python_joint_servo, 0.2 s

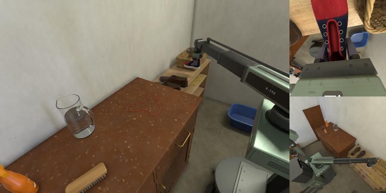R joints 41 213 213 0 -90 -40, 673 -541 140, 0 0 -100, -1 -100 0, 46. Torso joints 513. Camera 247 675 724, 55 -58 -61, -77 -62 -10
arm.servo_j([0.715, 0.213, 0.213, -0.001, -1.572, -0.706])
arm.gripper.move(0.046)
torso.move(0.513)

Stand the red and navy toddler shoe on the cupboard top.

arm.servo_j([0.715, 0.212, 0.212, 0.000, -1.571, -0.706])
arm.gripper.move(0.036)
torso.move(0.541)
